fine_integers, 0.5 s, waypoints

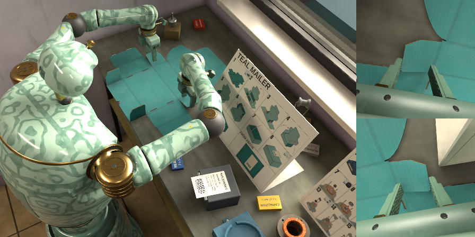R 568 -40 31, 0 6 -100, -21 -98 -6, 52. L 628 263 33, -1 -6 -100, -20 -98 6, 52. Base. Camera -88 -685 1116, 41 44 -80, 73 -68 0
56838,-3997,3076,-30648,3248,41,5160,62800,26326,3326,30701,-3100,-51,5207,0,0,0

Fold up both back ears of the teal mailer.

57568,110,7377,-30225,3234,41,4940,61999,22187,7460,30283,-3172,-26,5009,-10,-2,-6
